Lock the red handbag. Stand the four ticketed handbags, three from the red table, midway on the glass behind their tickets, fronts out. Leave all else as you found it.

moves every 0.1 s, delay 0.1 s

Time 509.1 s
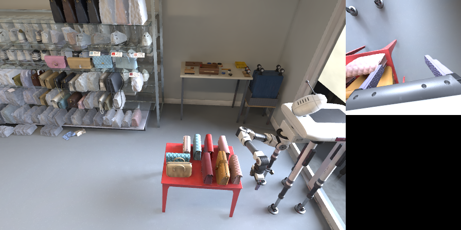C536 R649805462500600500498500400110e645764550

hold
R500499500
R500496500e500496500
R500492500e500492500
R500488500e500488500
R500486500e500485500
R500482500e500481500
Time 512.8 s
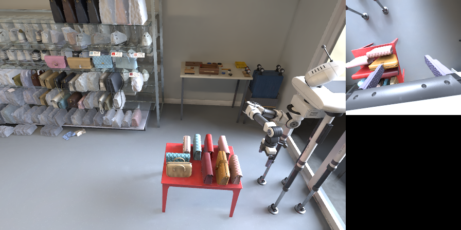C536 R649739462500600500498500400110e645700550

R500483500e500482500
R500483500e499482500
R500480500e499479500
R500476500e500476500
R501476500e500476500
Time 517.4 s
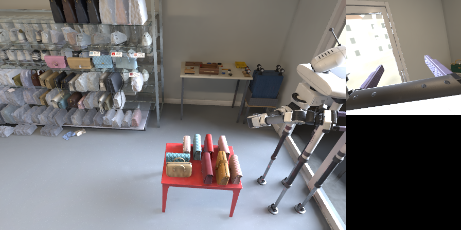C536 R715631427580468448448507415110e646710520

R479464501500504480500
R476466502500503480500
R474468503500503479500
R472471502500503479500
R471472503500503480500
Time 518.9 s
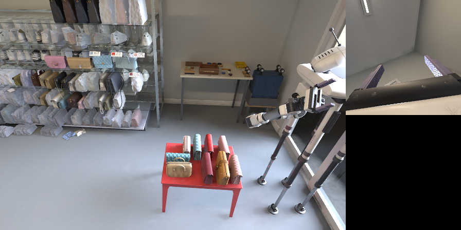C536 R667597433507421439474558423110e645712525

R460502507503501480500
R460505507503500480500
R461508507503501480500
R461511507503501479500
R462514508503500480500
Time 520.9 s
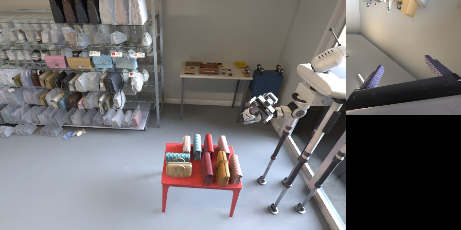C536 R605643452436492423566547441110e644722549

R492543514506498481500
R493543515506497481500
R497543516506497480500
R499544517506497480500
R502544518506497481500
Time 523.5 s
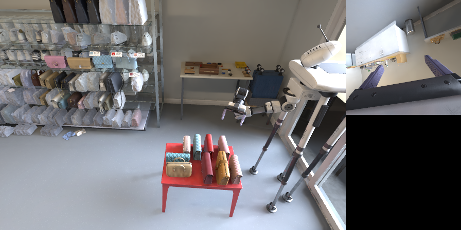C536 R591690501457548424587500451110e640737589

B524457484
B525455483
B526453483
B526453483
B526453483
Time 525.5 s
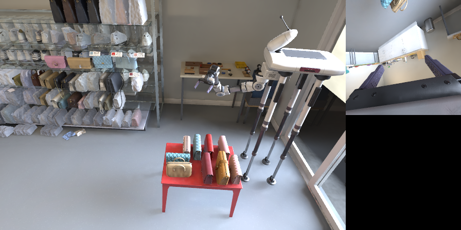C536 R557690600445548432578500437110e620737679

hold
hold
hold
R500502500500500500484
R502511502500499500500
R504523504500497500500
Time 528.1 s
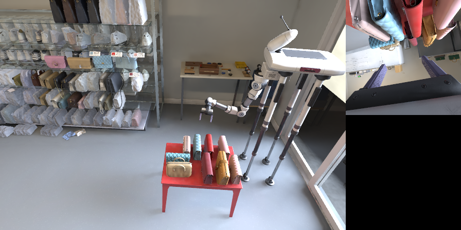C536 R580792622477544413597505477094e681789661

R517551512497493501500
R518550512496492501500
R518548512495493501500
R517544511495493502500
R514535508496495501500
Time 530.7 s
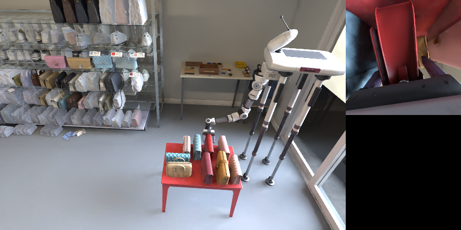C536 R588835597490535407599507492094e681790655

R501501499500500500460
R501501499500500500460
R500501499500500500460
R500501499500500500460
R500501500500500500460
R500501500500500500460
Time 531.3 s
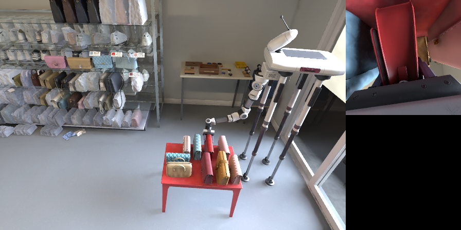C536 R589835596490535407599507492061e681790655

R500501500500500500490
R500501500500500500490
R500501500500500500490
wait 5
R500489502
R500478504
R499467507499500500500
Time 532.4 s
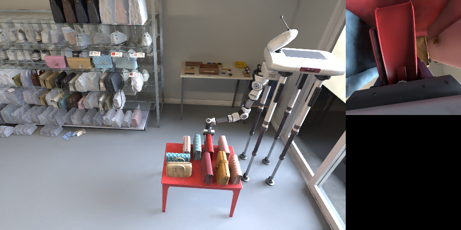C536 R589832597490536407599507492061e683790654

R500462509
R500455513
R500449516
R501446519
R501444520498499500500
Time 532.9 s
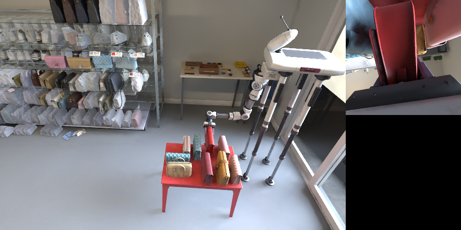C536 R589809604490536407599507492060e685790653

R501444520e495499511
R501444520497501500500e494499513
R501445522498504500500
R501445523498507501500
R501449525499512501500
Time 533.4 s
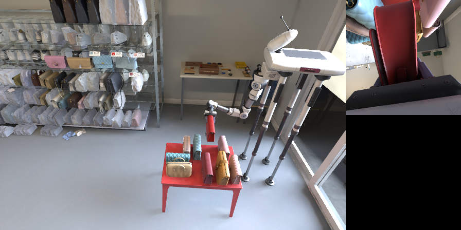C536 R590782615486535407599506487060e683790658

R500454527498517501500
R496458529498519500500
R492460531498519500500
R487461534499519501500
R484461537499520501500
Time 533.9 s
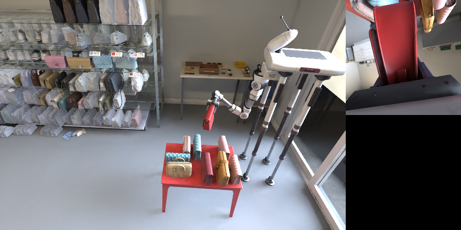C536 R588761630457534416590507457060e685790658

R483461539499520501500
R483461542499520500500
R483461545499519501500
R484461546500519501500
R486461547500519501500e488489532
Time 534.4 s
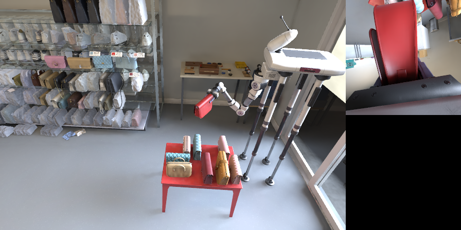C536 R579741652431534436570507429060e679787670

R489462548499519501500e489487533
R491462550499519501500
R493462549499519501500
R496462550500519501500
R500462550500519501500
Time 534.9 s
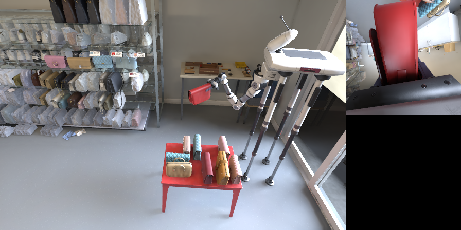C536 R576723676414534461543507410060e672779687

R504462550500519501500
R506462549500518501500
R509462549500518501500
R513463549500519501500
R516463548500519502500e500476528
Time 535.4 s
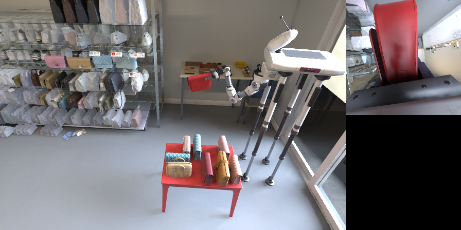C536 R580704701407535491512507401060e668768702

R519462546500519502500
R522462545500518501500
R525462544500518501500
R527463543500518501500
R528463542500519502500
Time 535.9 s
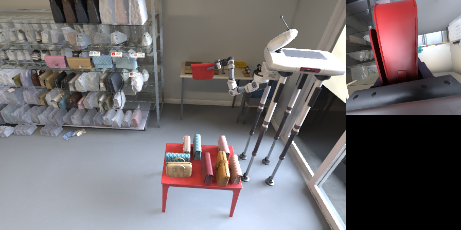C536 R591686724408534521480507402060e668753716

R529463541501518501500
R530463541501518501500e516465528
R531464541501518501500e534460533
R532464543501518501500e541459531
R532465543500517501500e542459526
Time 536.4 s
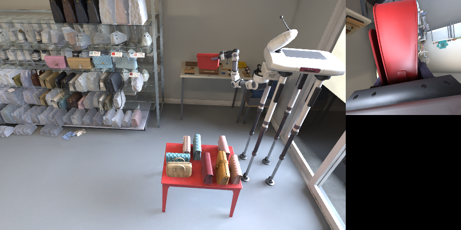C536 R606668745420534549450507414060e678734731

R531466543500516501500e535462519
R531467543501516501500e536462515
R532466542501516501500e530464511
R533467541501517501500e524467508
R534467540501516501500
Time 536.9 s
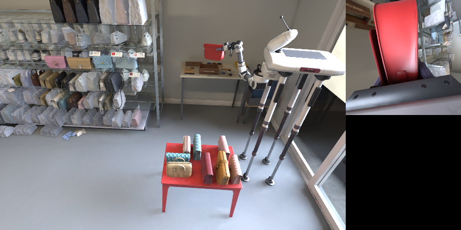C536 R622652766437534569428507431060e694714738

R533468539501516501500
R532470535501514501500
R526476527501511501500
R519483519501508501500
R509491510
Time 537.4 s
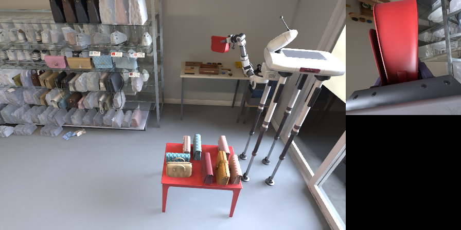C536 R636639782453534582414506449060e699702739

hold
hold
hold
hold
R500499499502500501500
R499499498
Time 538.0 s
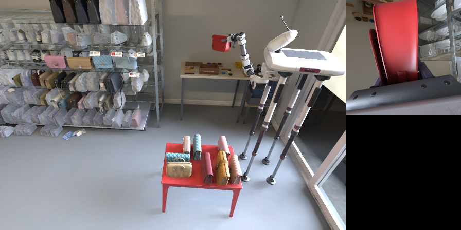C536 R637639783454533582414506450060e699702739

hold
hold
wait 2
B499502499
B497504497
R501498499 B494508494
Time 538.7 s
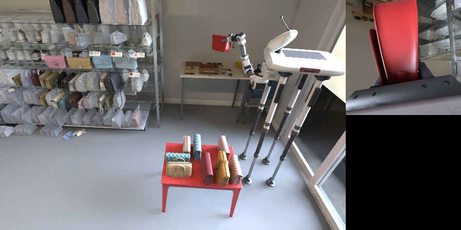C536 R637639782454533583414506450060e700702738

B492511492
B489514489
B487517487
B485521485
B484524483
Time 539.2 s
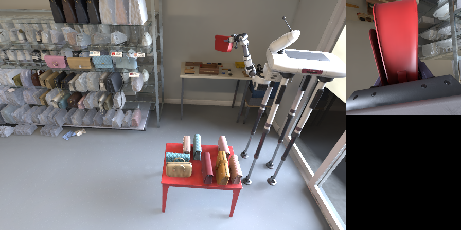C536 R646639779457533584412506453060e707702732

B481527481
B479529478
B477532476
B476534474
B474537473
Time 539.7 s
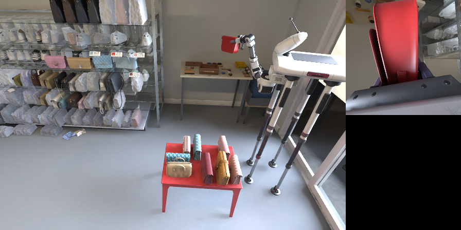C536 R663639770464533587409506459060e722702718

B473539472
B471541470
B470543468
B469545467
B468546466
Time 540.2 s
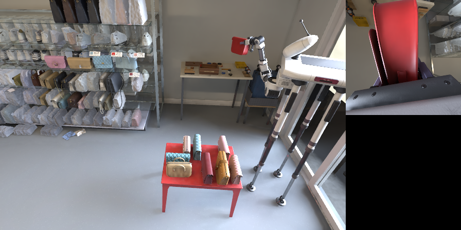C536 R686639755473533590405506469060e739702697

B467547466
B467548465
B466550464
B466550463
B465550463
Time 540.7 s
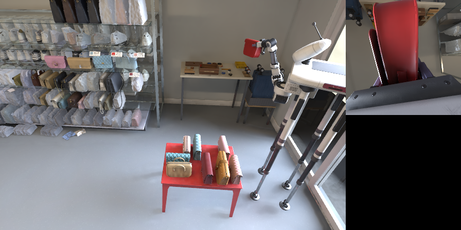C536 R711639735484533593402506481060e757702671

B465550463
B465551463
B466550464
B466549464
B466548465
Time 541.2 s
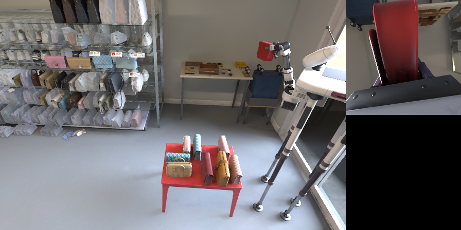C536 R735639711496533594400506494060e772702641

B467548465
B468547466
B469545467
B470543468
B471541470
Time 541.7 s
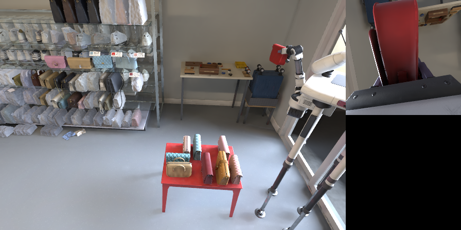C536 R754639686508533594400507506060e782702613

B473539471
B474537473
B476535474
B477532476
B479529478
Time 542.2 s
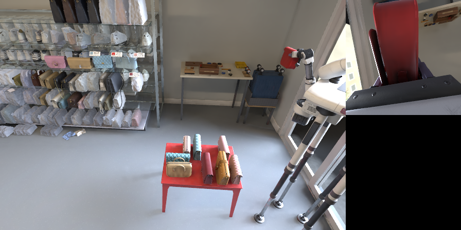C536 R767639664517533593401506516060e788702589

B481526481
B483524483
B485521485
B487518487
B490514489
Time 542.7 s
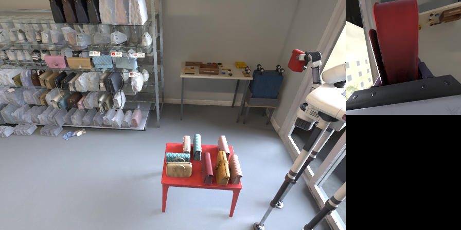C536 R774639649523533592403506522060e790702574

B492511491
B494508494
B496505497
hold
B498504498
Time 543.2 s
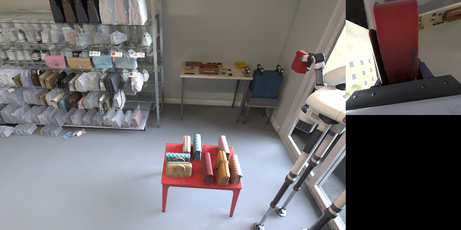C536 R776639643525533591403506524060e791702569

B495510496
B491518494
B487524493
B484530491
B482535490
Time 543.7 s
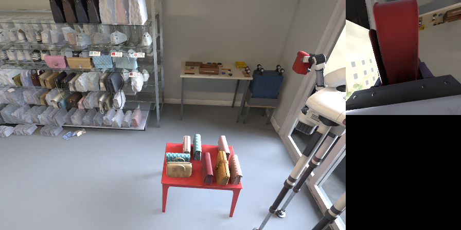C536 R775639636526533591404506526060e788702560

B480539488
B479541487
B478543487
B477544487
B477545486
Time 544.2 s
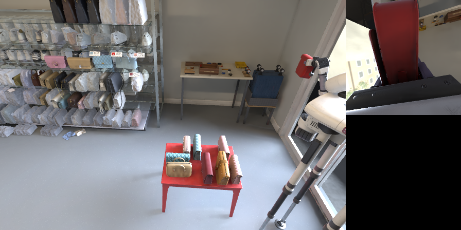C536 R772639616530533589405506530060e780702538

B477544486
B478542487
B480539488
B482535489
B484531491
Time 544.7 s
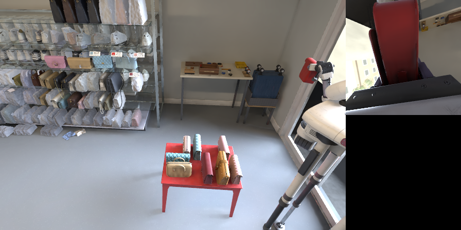C536 R767639594534533588406506534060e772702517

B487525492
B490519494
B494512496
B497506498
B499504499
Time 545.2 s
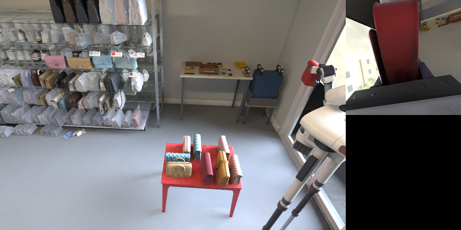C536 R763639584536533587407506536060e768702509

B500506499
B500512497
B500519496
B500525494
R499498499 B500530493
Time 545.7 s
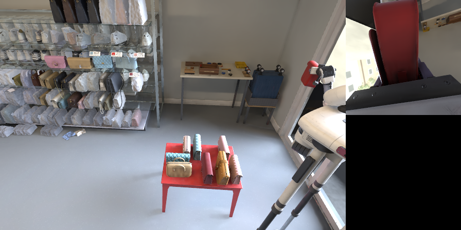C536 R760639582537533587407506537060e763702505

B500534492
B499538491
B499541491
B500543490
B500545490
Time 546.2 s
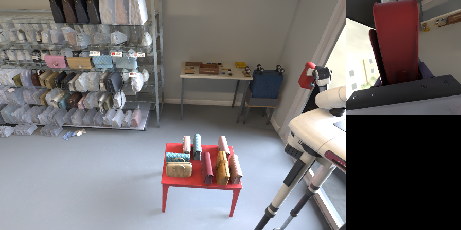C536 R749639573540533586408506540060e749702496

B500545489
B500545489
B500544489
B500543490
B500540491
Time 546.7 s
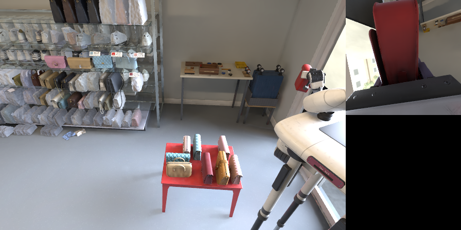C536 R735639562543533584410506543060e732702485

B500537492
B500533492
B500529493
B500524494
B500518496
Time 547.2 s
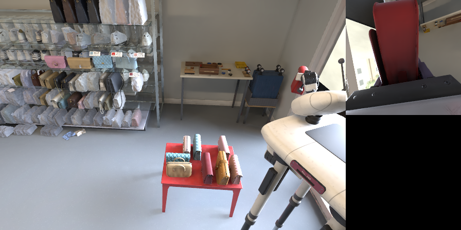C536 R724639554545533583411506546060e720702478

B500512497
hold
B500502500
B500502500
B501505499
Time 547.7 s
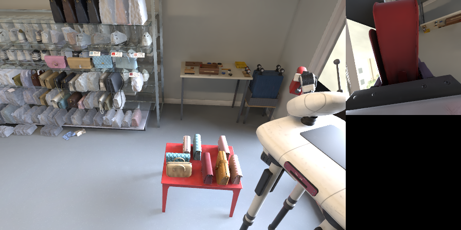C536 R721639553546533583412506546060e717702477

B502507498
B503510498
B504512498
B504515497
B505517496
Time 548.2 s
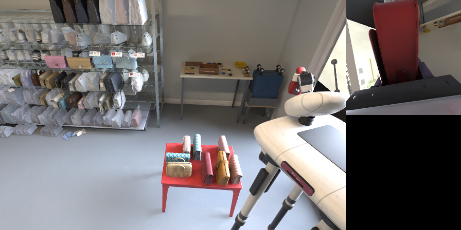C536 R718639552546533582412506547060e713702476

B505519496
B506521496
B506523495
B507525494
B508527494
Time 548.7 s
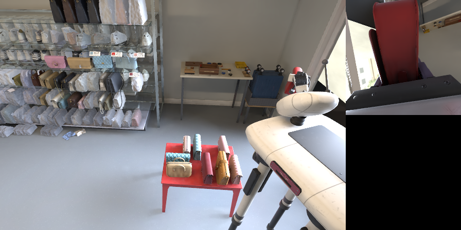C536 R710639551547533582413506548060e703702475

B509529494
B509531494
B510533493
B510535493
B511536492
